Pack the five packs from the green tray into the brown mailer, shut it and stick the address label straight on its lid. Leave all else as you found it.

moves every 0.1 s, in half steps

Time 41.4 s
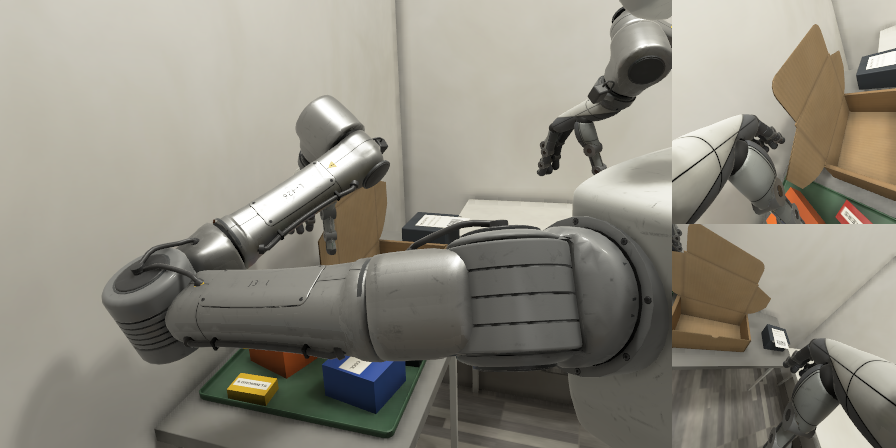C520 R599577497504600501454501589104t509490633i525612635m507613635r489613631e698554481 L485590480499600501546501411104t509510633i525388635m506387635r489387631e450571388

R505502497 L502500496
B501497504
B503489513
R508502502 B506477527
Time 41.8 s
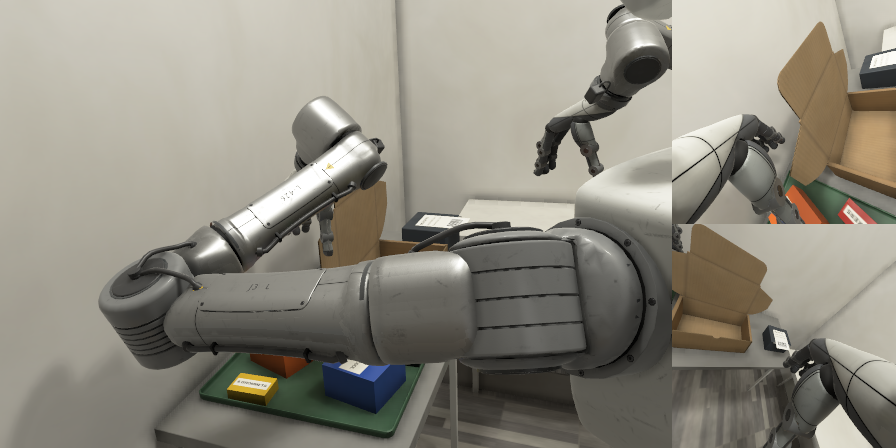C520 R598577497503600501453501588104t509490633i525612635m506613635r489613631e697554484 L484590479500600501547501412104t509510633i525388635m506387635r489387631e451571388

B509465541
B512454552
B515446561
B518441568
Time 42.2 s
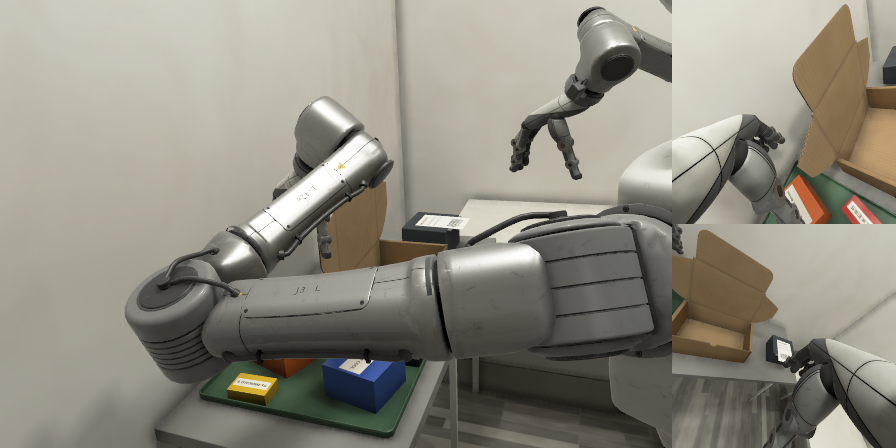C520 R592577510503600501441501581104t509490633i525612635m506613635r489613631e692555509 L481590476499600501559501419104t509510633i525388635m506387635r489387631e461571380

L504502495 B521437573
B522436574
B522438574
B521442571
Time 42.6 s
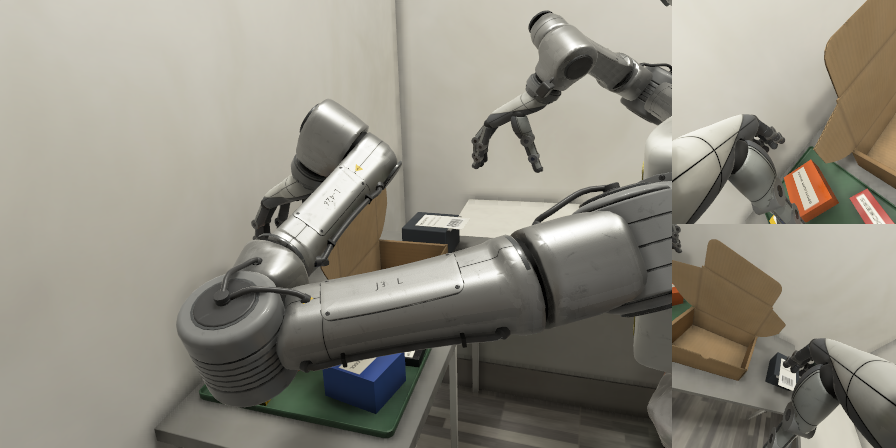C520 R578578525502600502425501566104t509490633i525612635m506613635r489613631e672553547 L477590467499600500575501434104t509510633i525388635m506387635r489387631e478571364

B520445565
B518450557
B514458547
R501492490 B510468536
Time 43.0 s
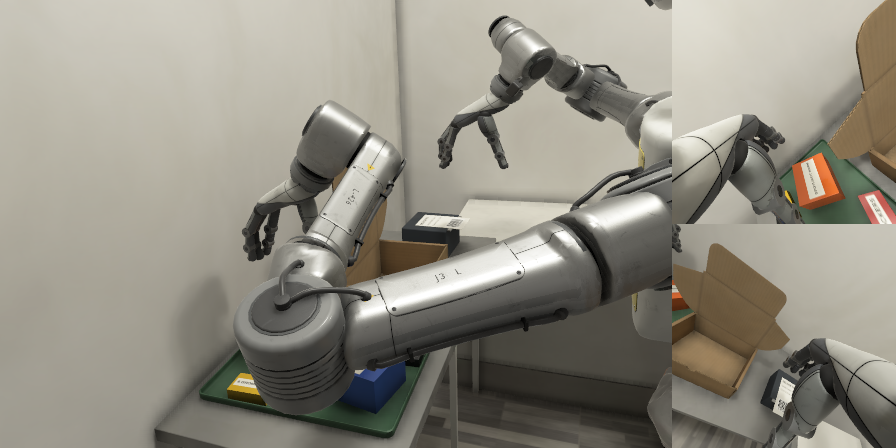C520 R563578538502600502414501551104t509490633i525612635m506613635r489613631e654553573 L474591462499600500586501449104t509510633i525388635m506387635r489387631e494571360

B506480524
B503491512
R502494492
L510496501
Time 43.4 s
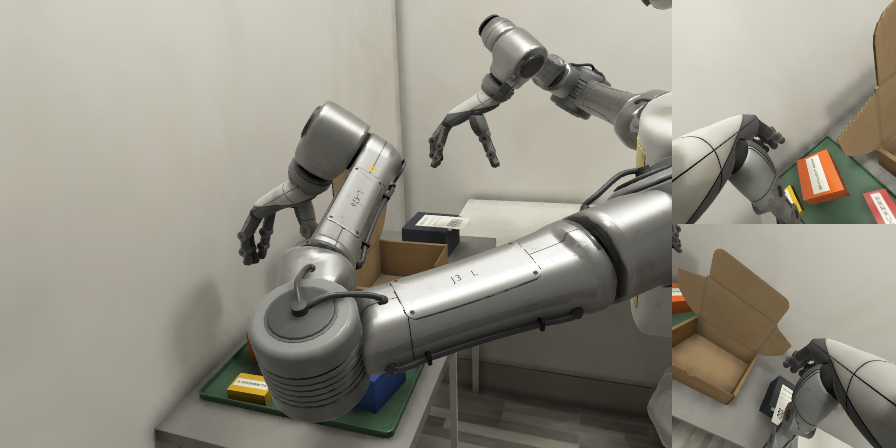C520 R560578538502600502412501548104t509490633i525612635m506613635r489613631e647553579 L474590459499600500588501452104t509510633i525388635m506387635r489387631e498571359

hold
L511496503
hold
hold
hold
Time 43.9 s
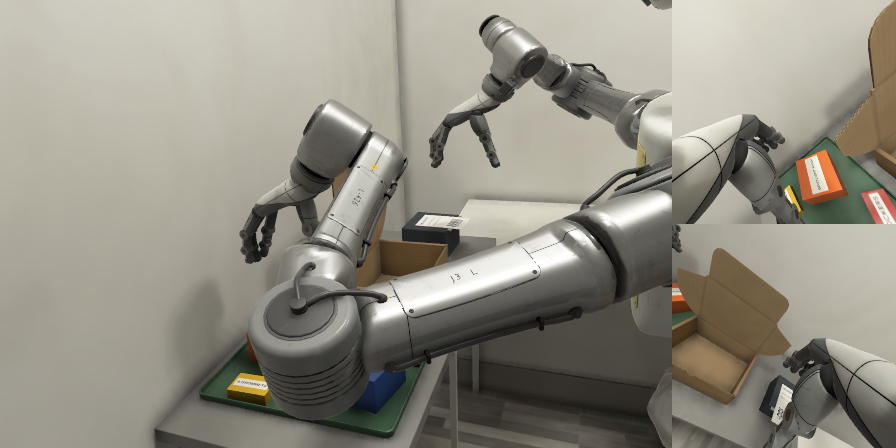C520 R560578538502600502412501548104t509490633i525612635m506613635r489613631e648553579 L474590460499600500588501452104t509510633i525388635m506387635r489387631e498571360

R510504512500504500500t500503501i500497501m500497500r500497500 L512490481500498500500
R516504533500508500500t501506501i500494501m500493500r500493500 L518478461500496500500
R522498554499512503500t501509500i500491500m500490500r500491500 L530460439502492499500
R527492570498516504500t502510500i500490500m500489500r500490500 L535444424502492499500
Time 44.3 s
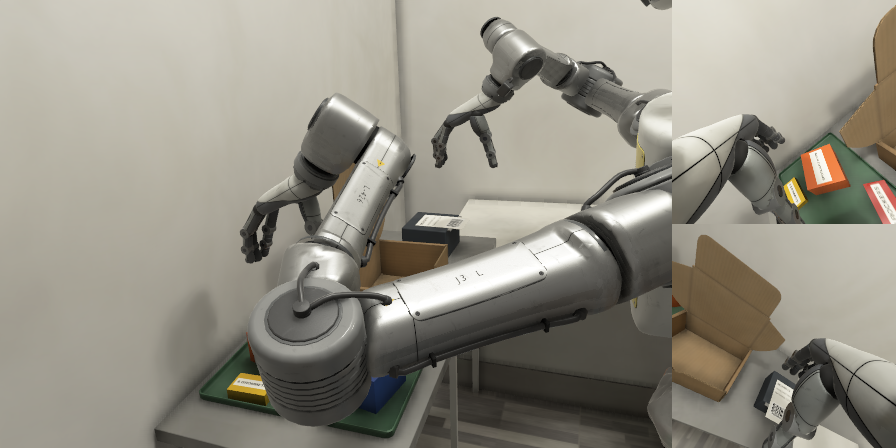C520 R562579545503600502415501552093t510496634i525605636m506606635r489607631e656552578 L477586452499600500589501455104t509510633i525388635m506387635r489387631e499568353

R533494586498518504500t502509500i500491499m500489500r500490500 L520424419506498510500
R535496594499520506500t502510500i500491500m500490500r500489500 L495406428510508524500
R538496594499522506500t502510500i500490500m500490500r500489500 L463390452512522545500
R539498589499520506500t502510500i500489500m500489500r500489500 L442380475509532563500
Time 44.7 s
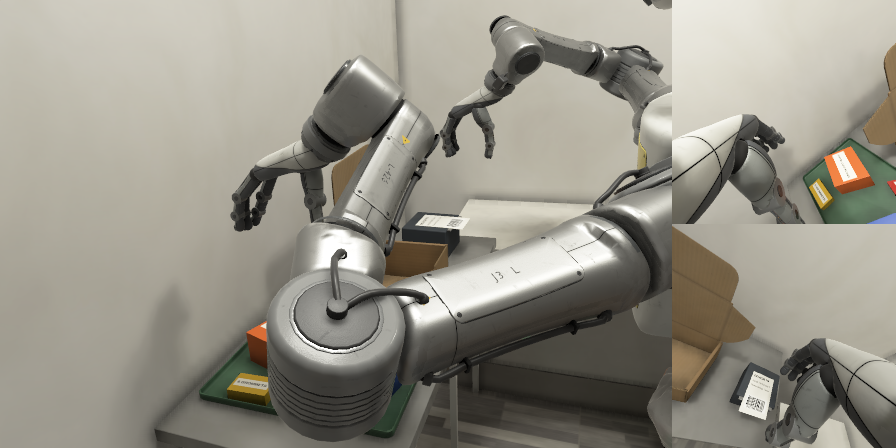C520 R568578562501600501423501563068t512509634i525593636m506593635r489593631e675545574 L475567439481598507585520451104t509510633i525388635m506387635r489387631e505559337

R536500572500516504500t502510500i500489500m500489500r500489500 L442376487502538574500
R530502552499512503500t502510500i500489500m500489500r500489500 L454374487496538580500
R524500530t502510500i500489500m500489500r500489500 L470376486488536583500e499508498
R520500516t501509500i500489500m500489500r500489500e431578536 L487382487482532584500e496506505
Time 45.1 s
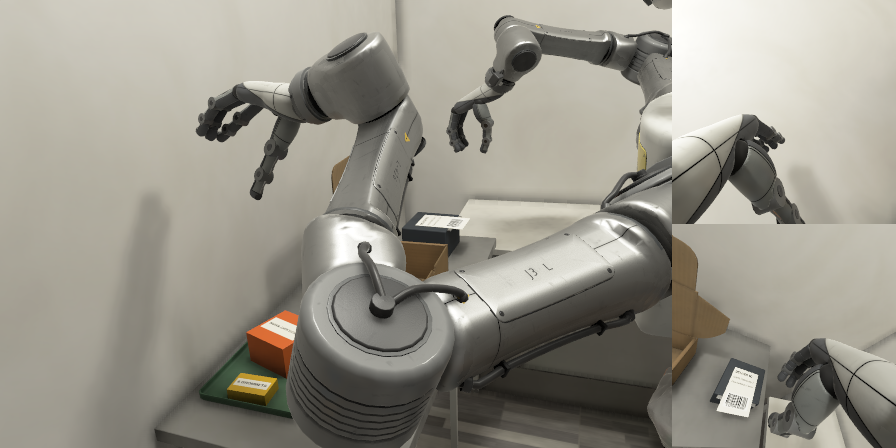C520 R571578572501600500427501569042t514521634i525579636m506579635r489579631e683539570 L463541437434574515545555430104t509510633i525388635m506387635r489387631e511554326

Rt501509500i500494500m500495500r500495500 L504392491478528585500
Rt501504500r500496500 L516400495473526585500
Rt500509498i500493498m500496499r500498500 L528412499469524583500
Rt500499500i500498500m500498500 L536422501467522582500
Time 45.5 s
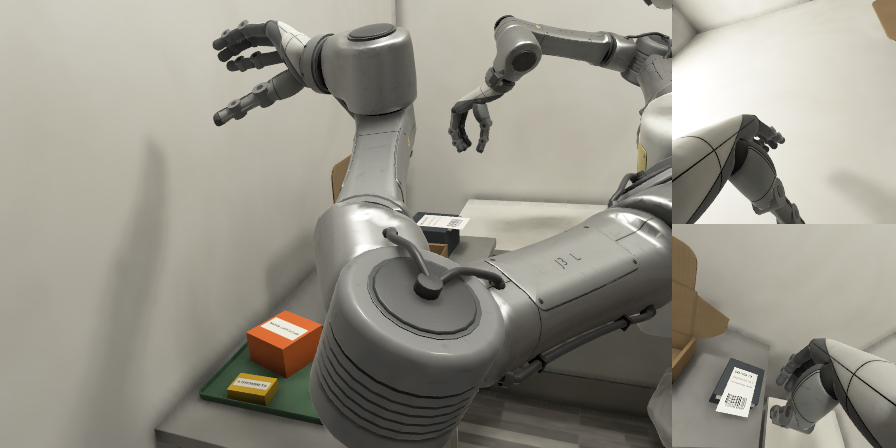C520 R571578572501600500427501569029t515528634i525573636m506573635r489573631e682540571 L464520438408534520501554416104t509510633i525388635m506387635r489387631e517549319

Rt500501500i500499500m500498500 L546436506465520583500
Rt500507499i500497500m500498500 L555448508463520584500
Rt502520494i499489497m500494498 L560462512462518583500
Rt500499501i500501500m500501500 L562472513461516581500
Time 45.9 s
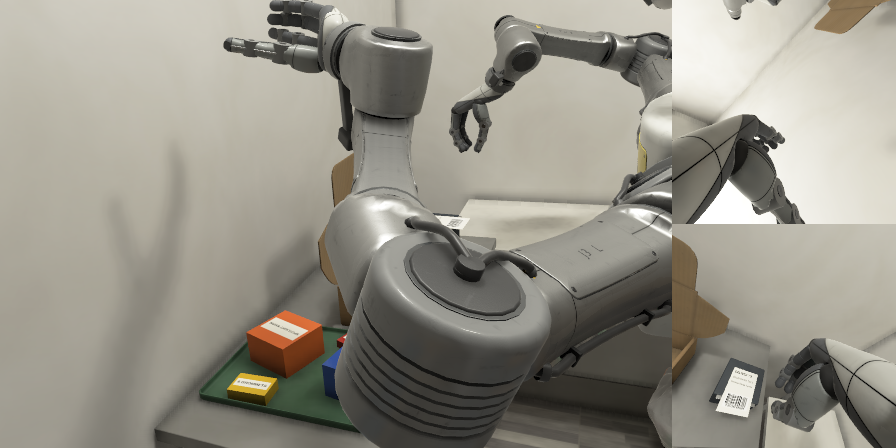C520 R571578572501600500427501569019t516534633i525568635m506570635r489571631e682540571 L474506442407483532465518408104t509510633i525388635m506387635r489387631e521545315

Rt499493502m500502501 L566488515461516581500
L569502516461516581500
L570518517461516581500
L568530519462516583500
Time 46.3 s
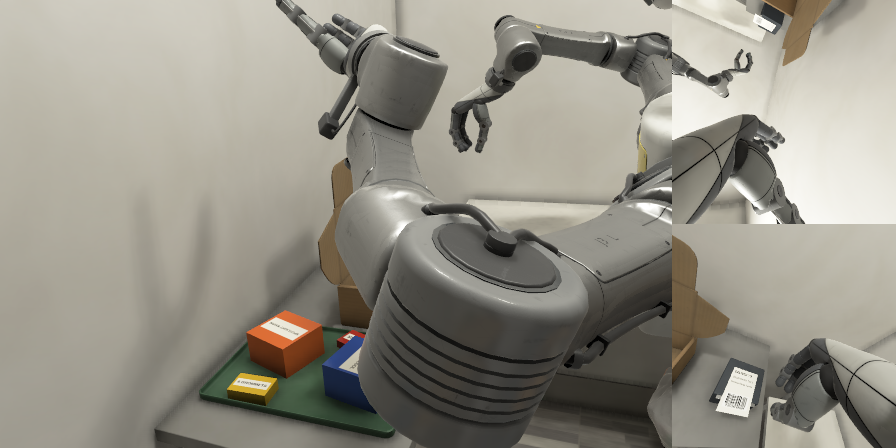C520 R571578572501600500427501569023t515531634i525570635m506571636r489571631e682540571 L492504449438444555461461417104t509510633i525388635m506387635r489387631e525542312

L566546518462516583500
L563560517461516581500
L562572516460518579500
L559580515460522579500
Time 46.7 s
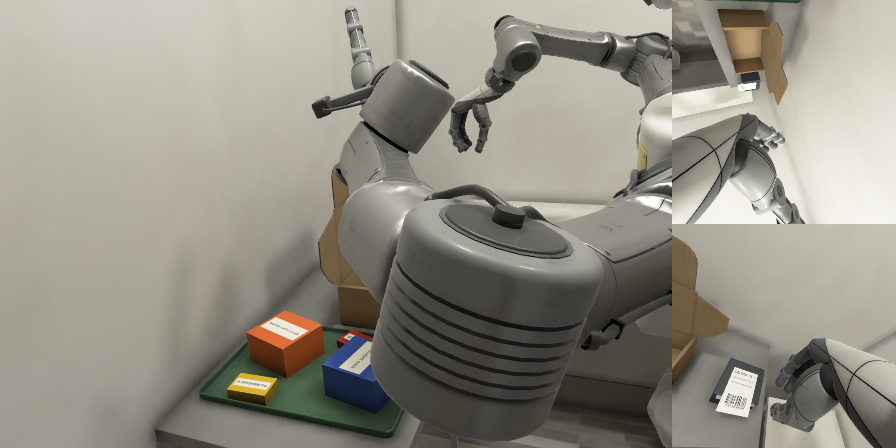C520 R571578572501600500427501569024t515531634i525571635m506571636r489571631e682540571 L506514456477438575483427434104t509510633i525388635m506387635r489387631e527538311

L552594512460524579500
L544602506460524579500
L536608501460524579500
L529614498458526580500
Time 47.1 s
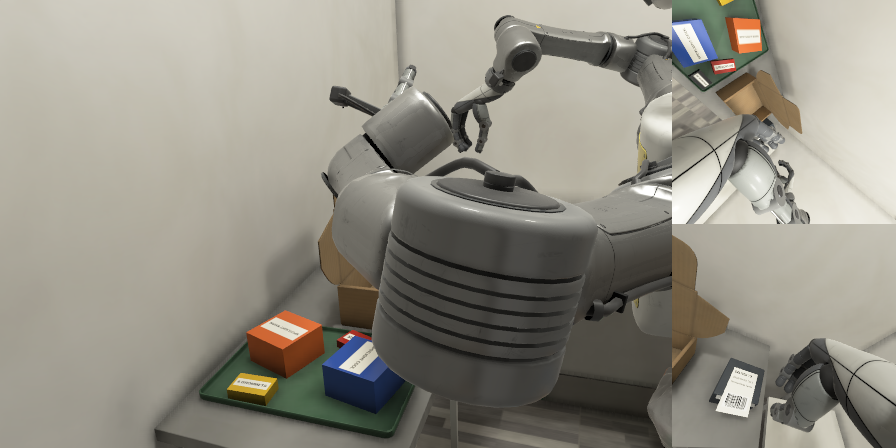C520 R571578572501600500427501569024t515531634i525571635m506571636r489571631e682540571 L519535459522462590523412458104t509510633i525388635m506387635r489387631e526535313

L522618493457530579500
L512622490456532577500e431526567
L503624486457532574500
L498624482457534574500
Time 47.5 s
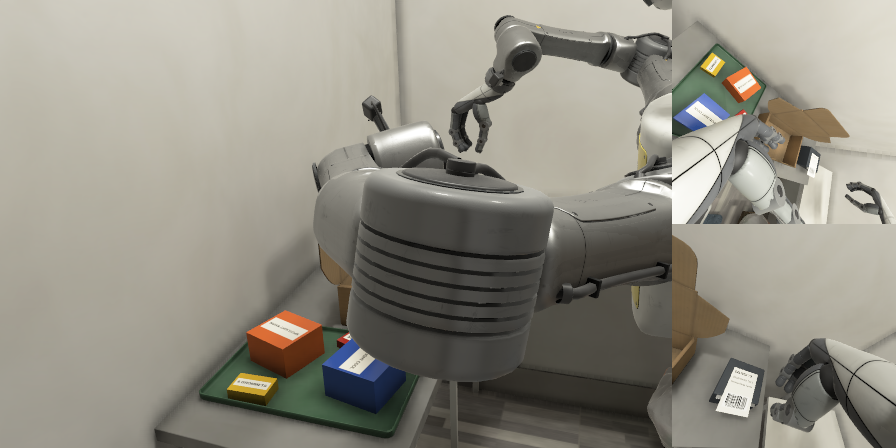C520 R571578572501600500427501569024t515531634i525571635m506571636r489571631e682540571 L523567458552517584566430473104t509510633i525388635m506387635r489387631e522534317

L488620477454536574500
L480616472454536574500
L471610473453536572500e431528581
L466604472452538570500e433524592
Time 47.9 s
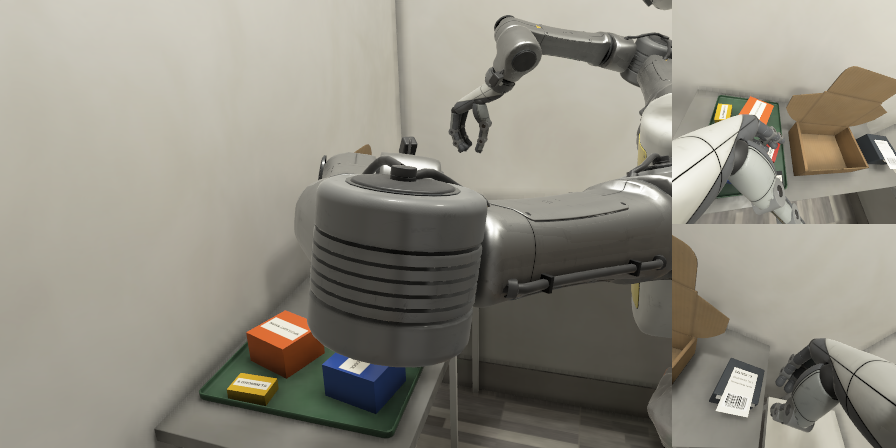C520 R571578572501600500427501569024t515531634i525571635m506571636r489571631e682540571 L518594451548568556588463469104t509510633i525388635m506387635r489387631e515536325

L460592473451540569500e435522593
L455582474450540567500
L458564479453534560500
L464548485460528549500
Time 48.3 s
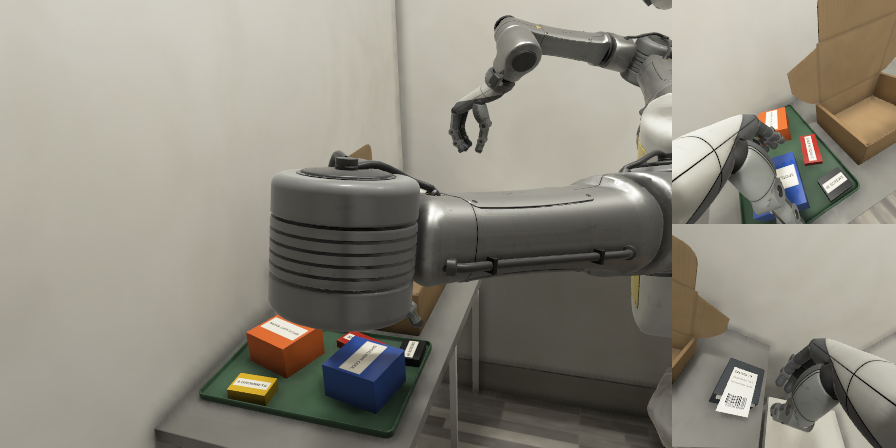C520 R571578572501600500427501569024t515531634i525571635m506571636r489571631e682540571 L508611445523595521588489454104t509510633i525388635m506387635r489387631e508536336

L475532490470522535500
L486520492480514524500
L497510495490506514500
hold
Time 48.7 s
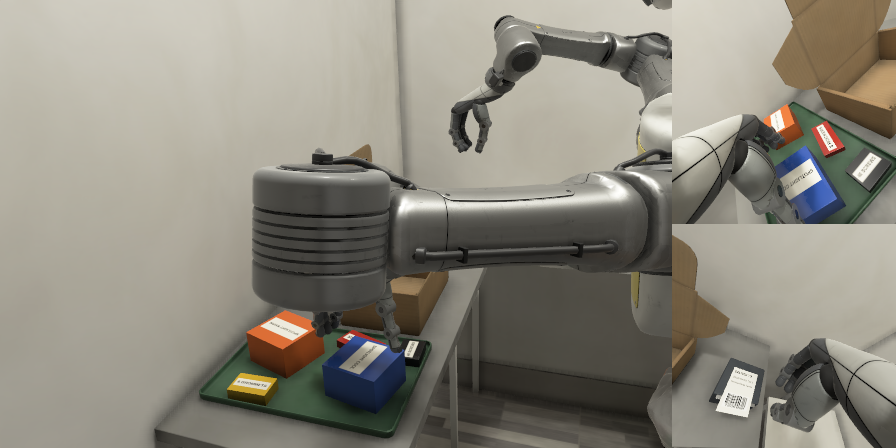C520 R571578572501600500427501569024t515531634i525571635m506571636r489571631e682540571 L501617442500600500582500443104t509510633i525388635m506387635r489387631e504537343

hold
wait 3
R517500508 L510502501
R519500507 L512502500
L509502499
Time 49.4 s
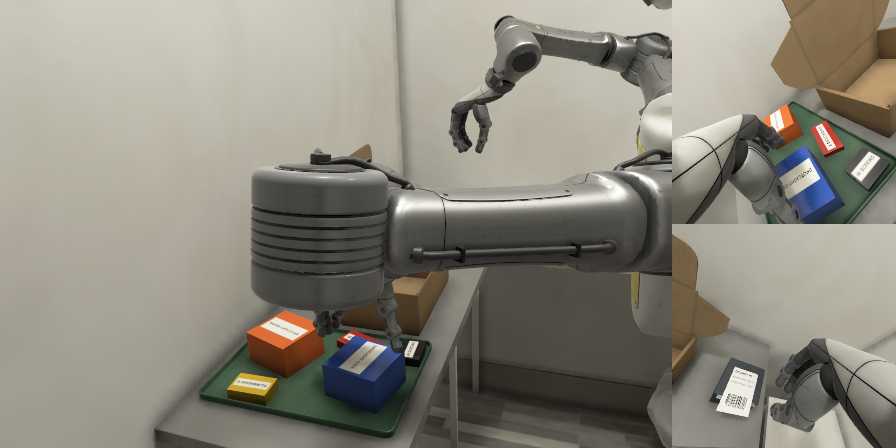C520 R571578572501600500427501569024t515531634i525571635m506571636r489571631e683540571 L501617442500600500582500443104t509510633i525388635m506387635r489387631e504537344

hold
hold
L506518499
L506536499
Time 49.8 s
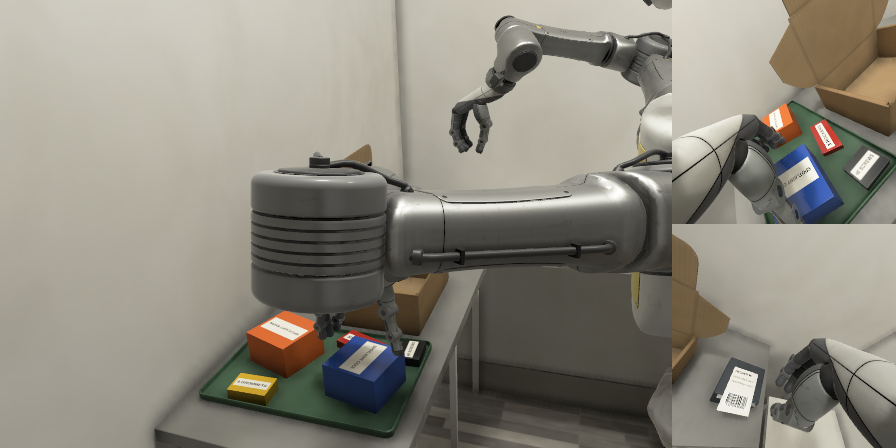C520 R571578572501600500427501569024t515531634i525571635m506571636r489571631e683540570 L501619442500600500582500443104t509510633i525388635m506387635r489387631e504538344

L506548499
L506550499
L507546500
L506536499
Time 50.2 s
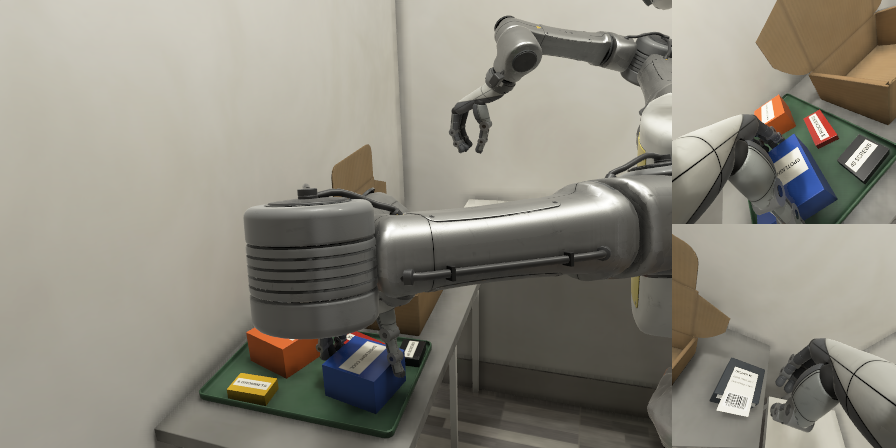C520 R571578572501600500427501569024t515531634i525571635m506571636r489571631e683540570 L501628442500600500582500443104t509510633i525388635m506387635r489387631e502544346

L506522499
hold
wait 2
Lm500504500r500503500
Lm500507500r500507500
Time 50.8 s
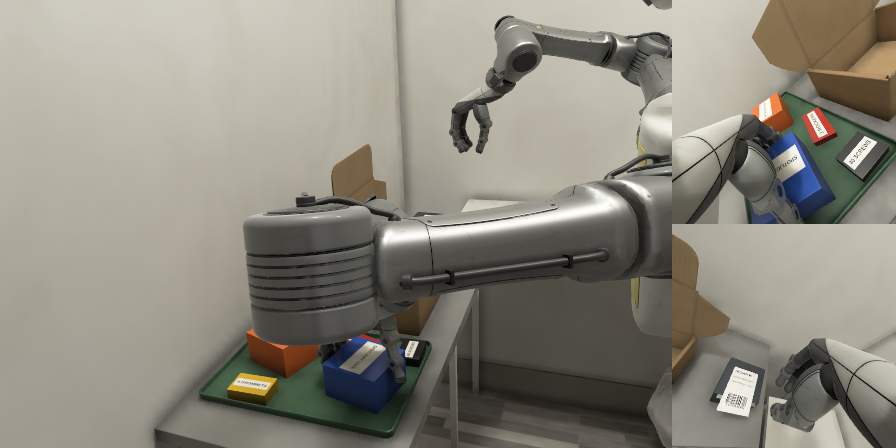C520 R571578572501600500427501569024t515531634i525571635m506571636r489571631e683540570 L501630442500600500582500443104t509510633i525387635m506388635r489387631e502546346

Lm500510500r500510500
Lm500510500r500511500
Lt500494502i500503501m500499500r500501500
Lt500489503i500505502
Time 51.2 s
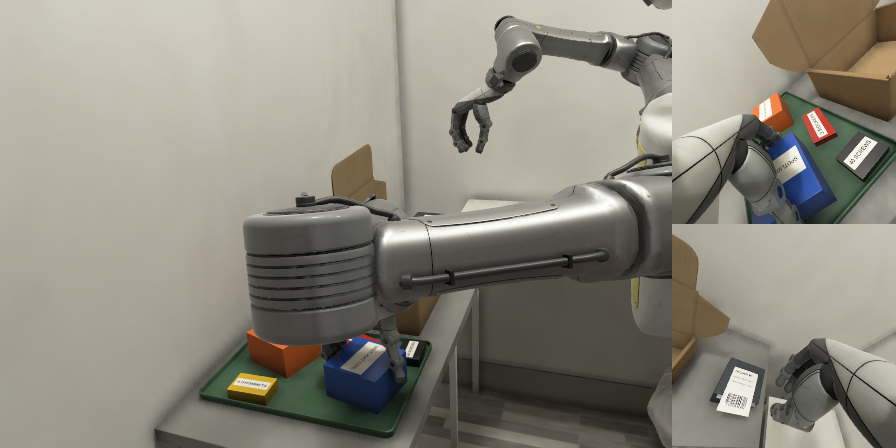C520 R571578572501600500427501569024t515531634i525571635m506571636r489571631e683540570 L501630442500600500582500443102t509511633i525388635m506397635r489397631e502546346

Lt500488503i500505502m500497500r500497500
Lt500492502i500505501m500501500r500501500
Lt500493501
Lt500493501
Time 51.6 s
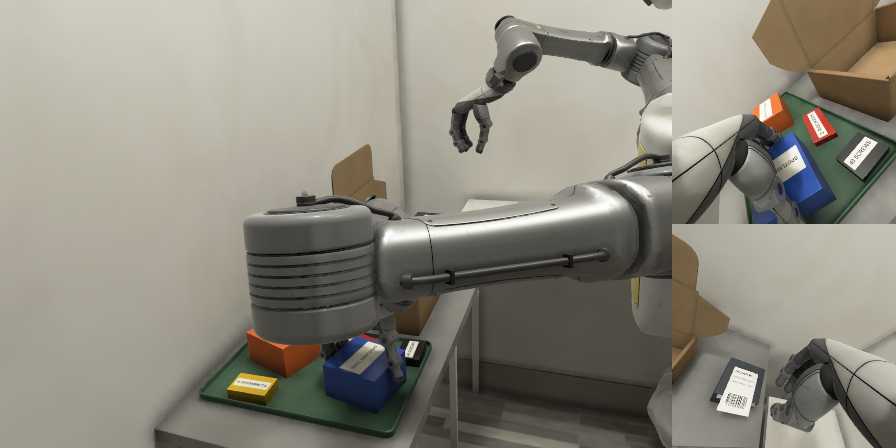C520 R571578572501600500427501569024t515531634i525571635m506571636r489571631e683540570 L501630442500600500582500443099t509508634i525390635m506395635r489396631e502545346

Lt500492501r500501500
Lt500497501i500501500
Lt500501500i500498500r500499500
Lt500501500m500499500
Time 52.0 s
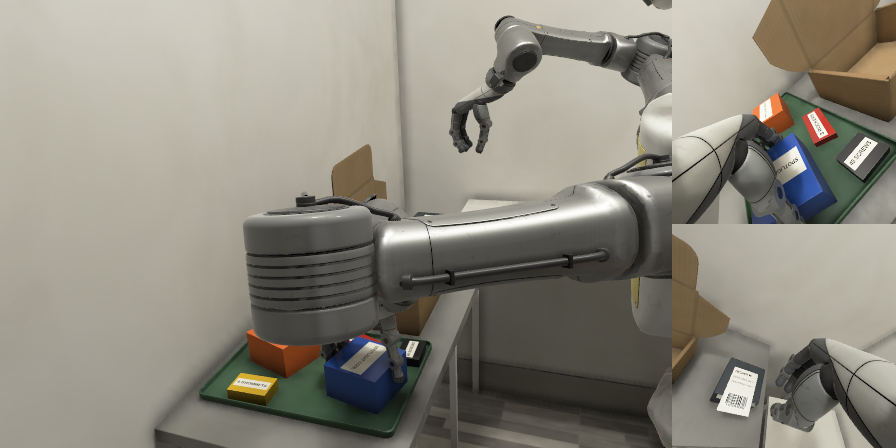C520 R571578572501600500427501569024t515531634i525571635m506571636r489571631e683540570 L501630442500600501582501443099t509509633i525391636m506395635r489396631e502546346

Lt500501500m500498500r500498500
Lr500498500
Lm500498500r500498500
Lm500498500r500498500
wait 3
Lt500499500
hold
Lt500499500
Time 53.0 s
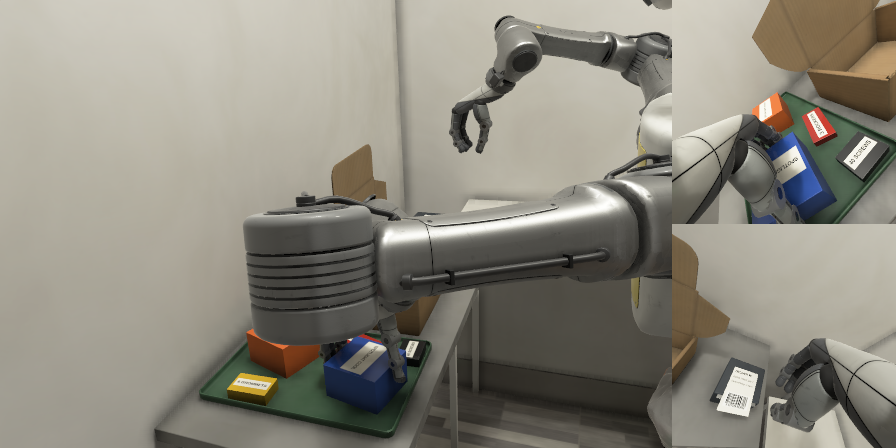C520 R571578572501600500427501569024t515531634i525571635m506571636r489571631e683540570 L501630442500600500582500443103t509510633i525390635m506392635r489393631e502546346

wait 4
Lt500501500m500498500r500498500
Li500499500m500495500r500495500
Li500498500r500494500
Lr500496500
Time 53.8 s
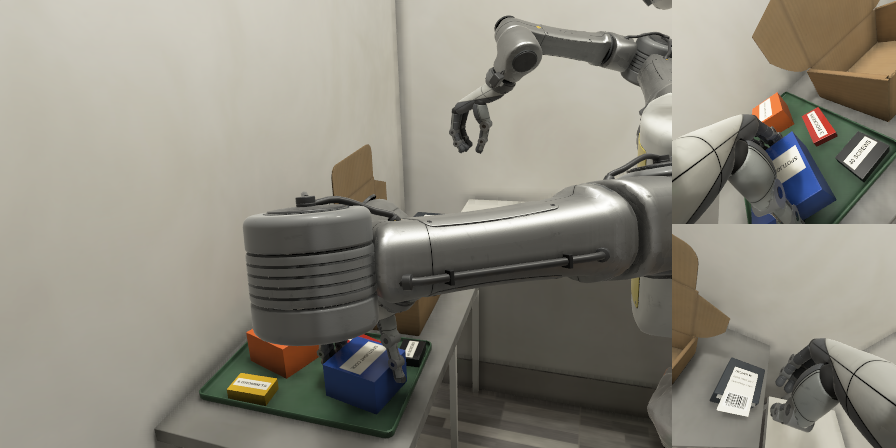C520 R571578572501600500427501569024t515531634i525571635m506571636r489571631e683540570 L501630442500600500582500443104t509511633i525388635m507388635r489388631e502546346

hold
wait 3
Lt500499501
L506496499
L506482499t500498501e492496524
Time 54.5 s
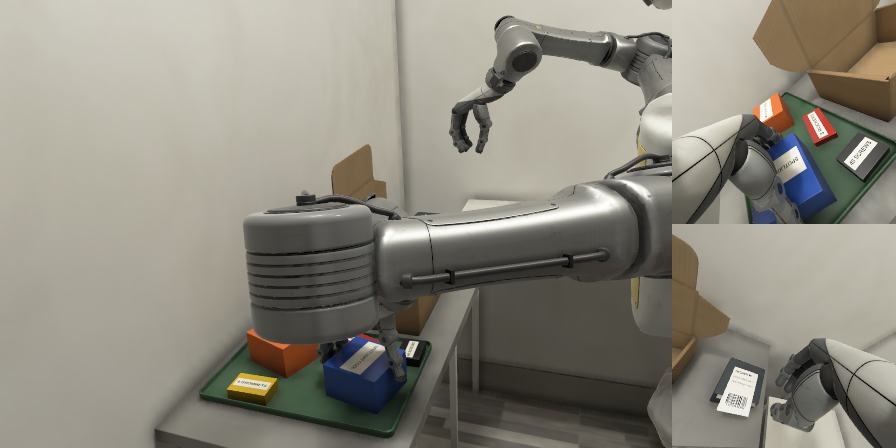C520 R571578572501600500427501569024t515531634i525571635m506571636r489571631e683540570 L501629442500600500582500443104t509512632i525389635m507387635r489387631e502545346

L506466499i499498499
L507452500
L506452499t500501500i500498499
L506460499
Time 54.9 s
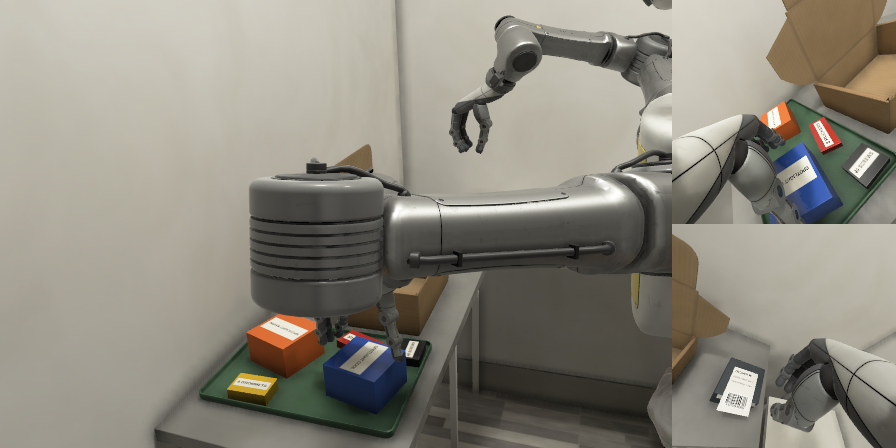C520 R571578572501600500427501569024t515531634i525571635m506571636r489571631e683540570 L501620442499600500582501443104t509509633i524391636m507387635r489387631e503539344

L506476499
L504490500
hold
hold
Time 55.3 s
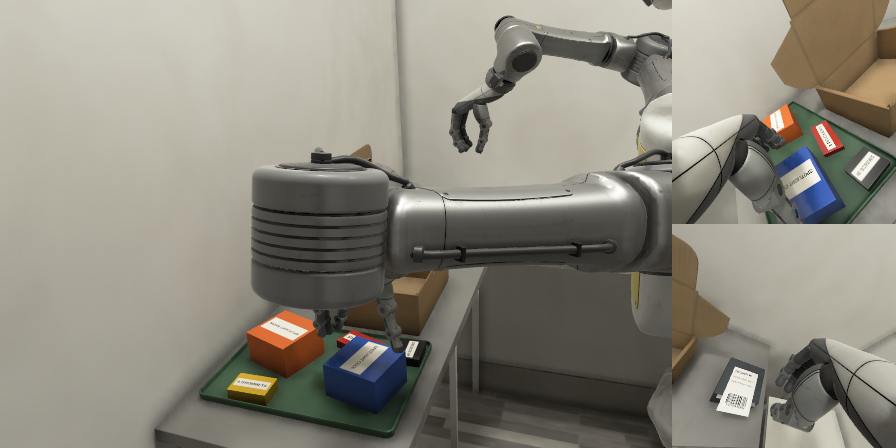C520 R571578572501600500427501569024t515531634i525571635m506571636r489571631e683540570 L501617442500600500582500443104t509510633i525392636m507387635r489387631e504537343

hold
L509518499500502500500
L511536498
L508550497499502498500
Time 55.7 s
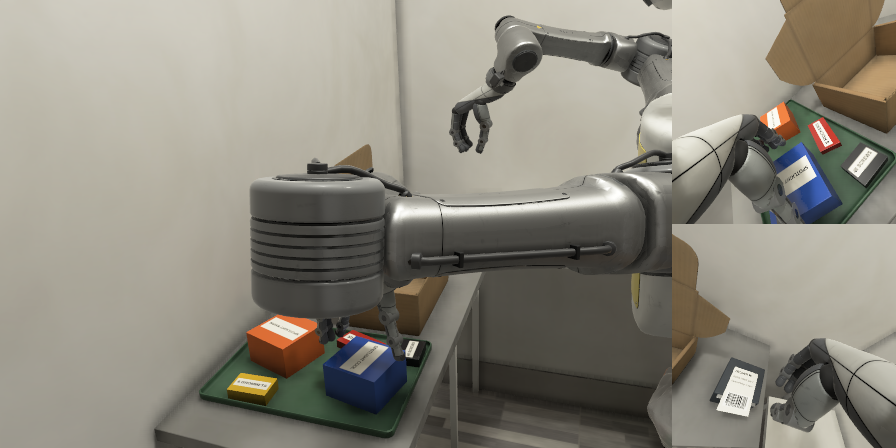C520 R571578572501600500427501569024t515531634i525571635m506571636r489571631e683540570 L502621442500600500582501442104t509510633i525392636m507387635r489387631e504539344

L506552499
L506546499
L506536499
L508522497i500495498
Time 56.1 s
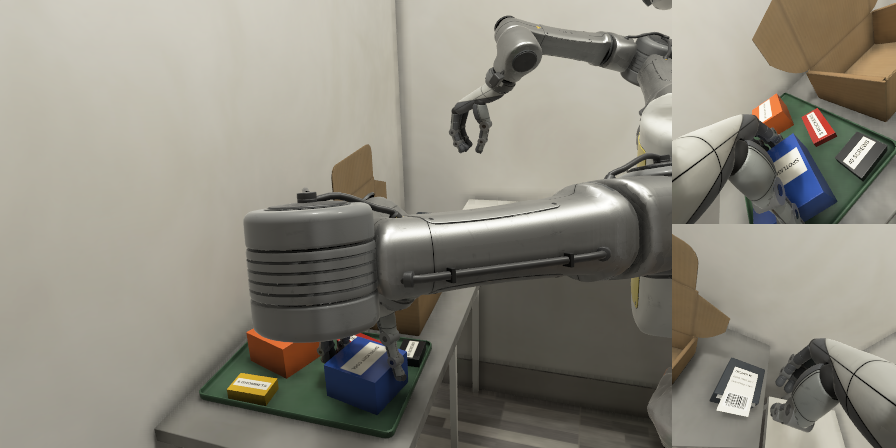C520 R571578572501600500427501569024t515531634i525571635m506571636r489571631e683540570 L502629442500600500581500442104t509511633i525391636m507387635r489387631e502545346

Li500495498
hold
Li501496499
Lt500497501m500502500r500502500
Li500498500m500505500r500505500
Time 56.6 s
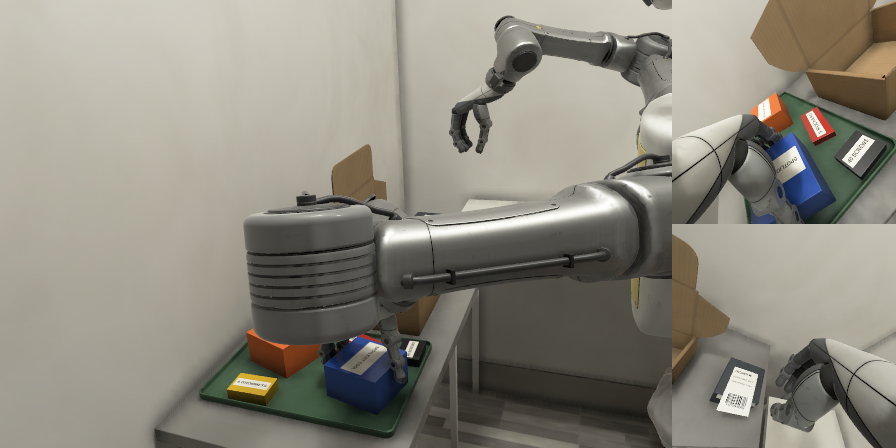C520 R571578572501600500427501569024t515531634i525571635m506571636r489571631e683540570 L502630442500600500582500442104t509511633i525388635m507387635r489387631e502545346

Lm500509500r500508500
Lt500499500i500501500m500510500r500510500
Lt500498501i500504501m500499500r500504500
Lt500492502i500507502m500498500
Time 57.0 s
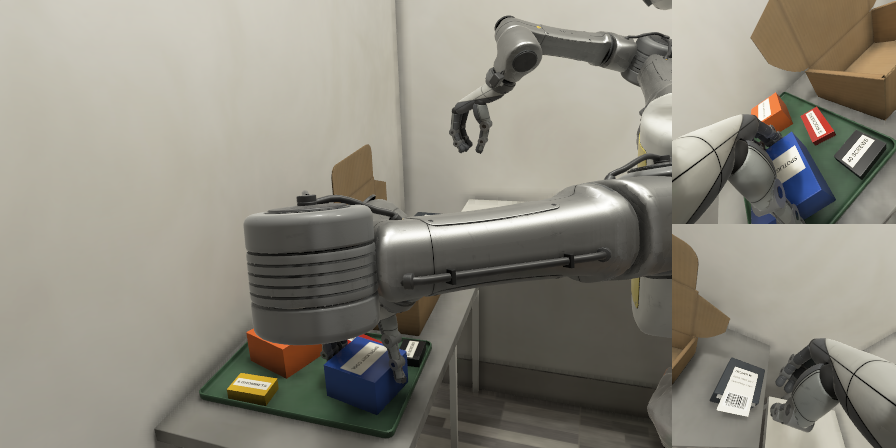C520 R571578572501600500427501569024t515531634i525571635m506571636r489571631e683540570 L502630442500600500582500442101t509509633i525388635m506396635r489396631e502545346

Lt500491502r500501500
Lt500492502r500501500
Lt499495501r500502500
Lt499496501i500504501r500502500
Lt499495501
Lt499495501i500503501r500502500
Lt499494501
L503504498t499495501
Lt499494501i500505501m500502500r500503500
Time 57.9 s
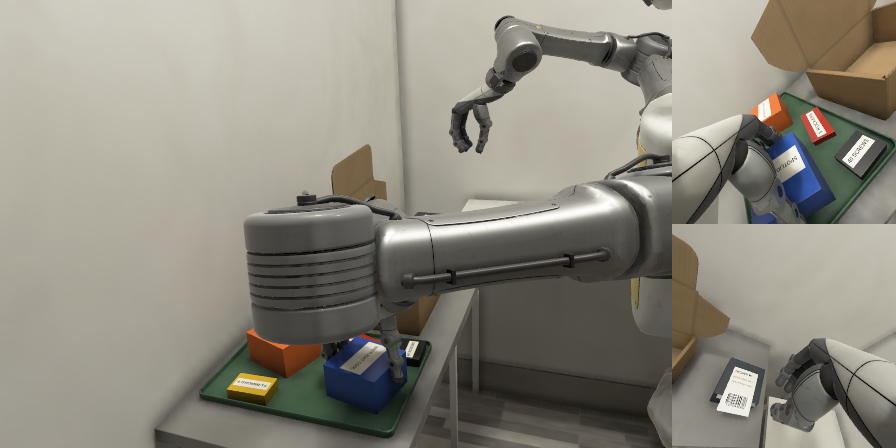C520 R571578572501600500427501569024t515531634i525571635m506571636r489571631e683540570 L502630442500600500582500442098t509506634i525392636m507394635r489396631e502545346

Lt499493501i500506501
Lt499491502m500502500
Lt499490501i499506500m500502500r500504501
Lt499488501m500502500
L506494499t499487502i499506501m500503500
L506474499t499487501i500507501m500505500
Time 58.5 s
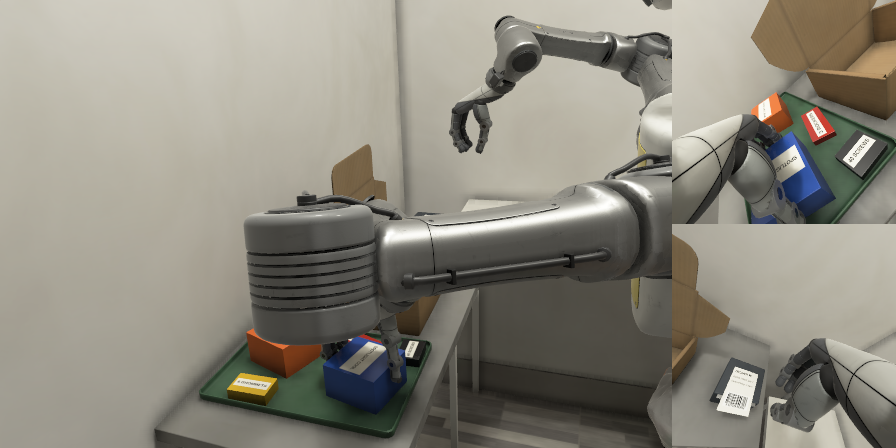C520 R571578572501600500427501569024t515531634i525571635m506571636r489571631e683540570 L502629442500600500582500442091t510503634i524396636m506396635r489397631e502545345

L514452510t498487501e491482534
L529436531500498500500t498487501
L546434554500496500500t498487501
L556440571500494500500t498487501
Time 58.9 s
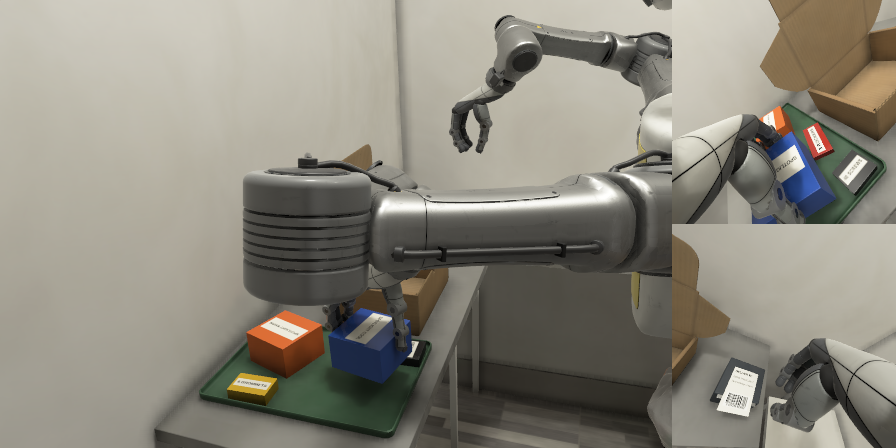C520 R571578572501600500427501569024t515531634i525571635m506571636r489571631e683540570 L506617447500600501582501443089t510503634i525397636m507397635r489397632e501538352

L560446580499492498500t498487501
L560448585497492499500t497487501
L560454588497494499500t497487501
L554462594500494500500t497487501e497502627
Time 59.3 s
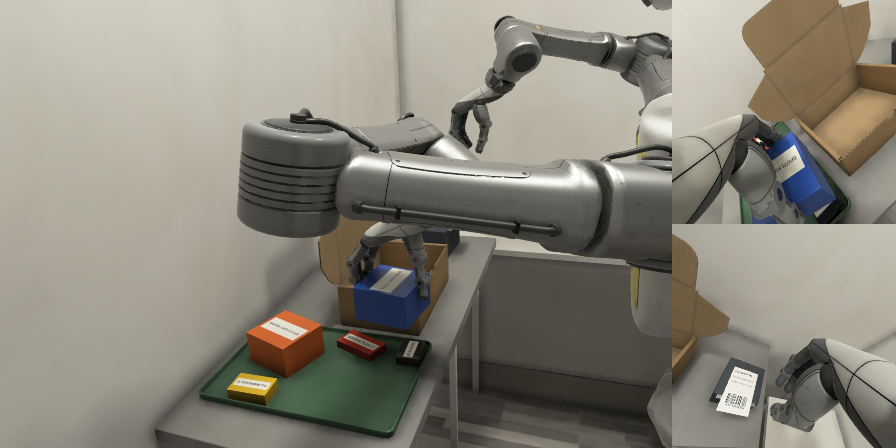C520 R571578572502600500427501569024t515531634i525571635m506571636r489571631e683540570 L515608463500600500585500448089t510503634i525397636m507397635r489397632e498532379

L546474599502492499500t497487501
L537486604502492499500t497487501
L529496607499494498500t496487501
L522502607500494500500t496487501
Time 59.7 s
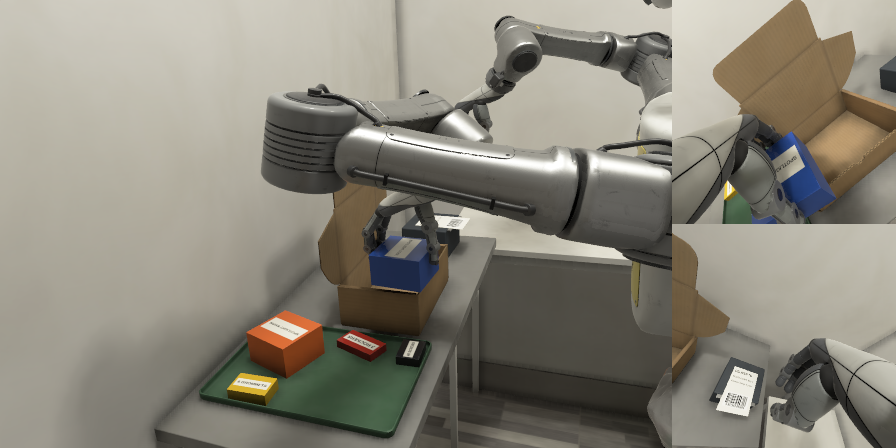C520 R571578572502600500427501569024t515531634i525571635m506571636r489571631e683540570 L523603484500600500588500453089t510503634i525397636m507397635r489397632e501530405

L520506608502494499500t496488501
L518508607502492499500t496488501
L517508605503492501500t496488501
L515508599503494501500t496487501r501504500
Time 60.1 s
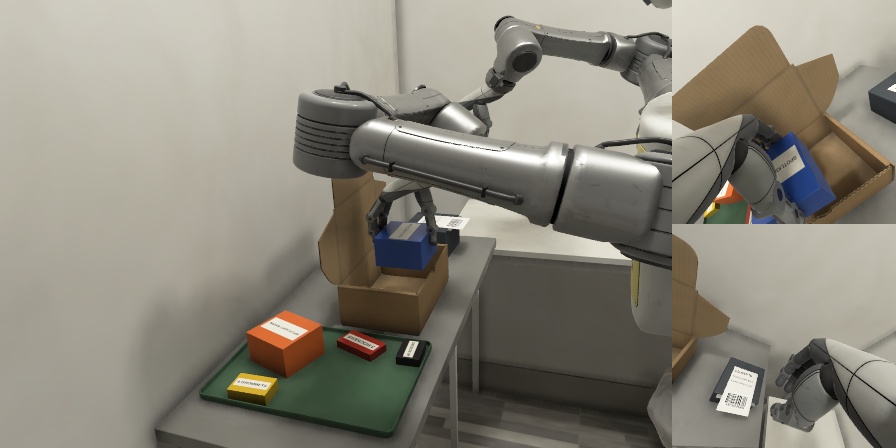C520 R571578572502600500427501569024t515531634i525571635m506571636r489571631e683540570 L526604508500600499590499457089t510503634i525397636m507397635r489397632e509533425

L513506584503496501500t495487501
L509504563503496501500t495488501
L506500536t495488501
L506500513t495487501
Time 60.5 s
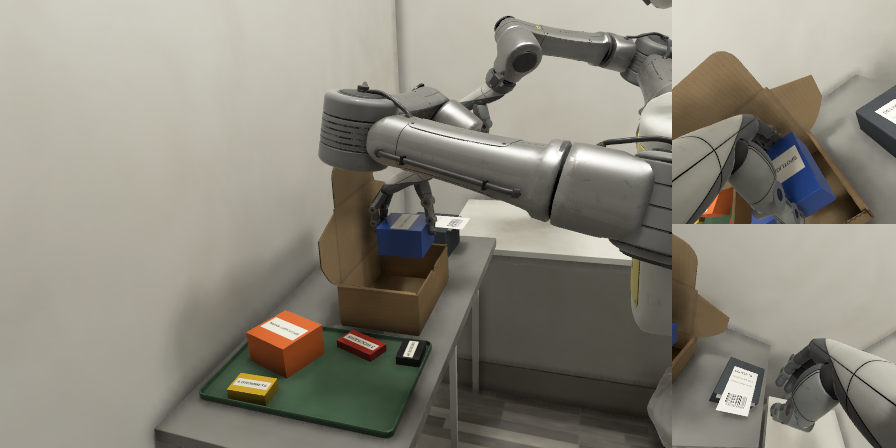C520 R571578572501600500427501569024t515531634i525571635m506571636r489571631e683540570 L527605525500600499592500461090t510503634i525397636m507397635r489397631e515535437

L504500500502500499500t495487501
L505500497t495487501
Lt495487501
L506506499t494487501r500504500
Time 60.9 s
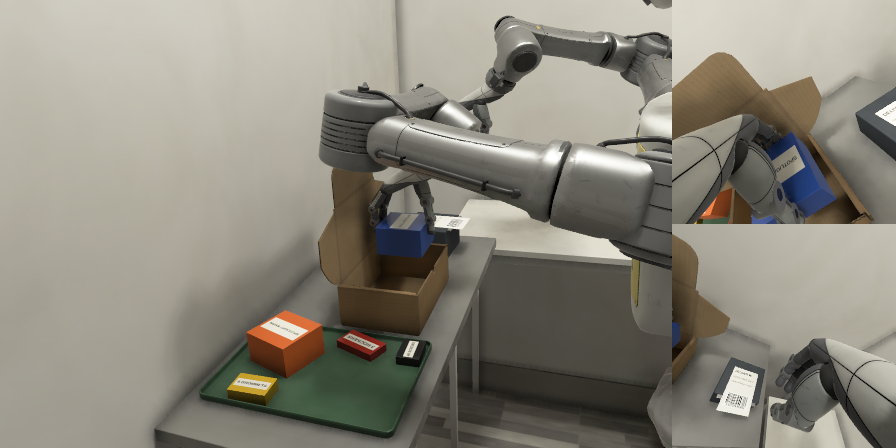C520 R571578572501600500427501569024t515531634i525571635m506571636r489571631e683540570 L527605525500600500592500460089t510503634i525397636m507397635r489397631e515535437

L506522499500498500500t494487501
L506540499t494487501i500505501
L506554499500498500500t494487501
L506560499t494487501r500505501
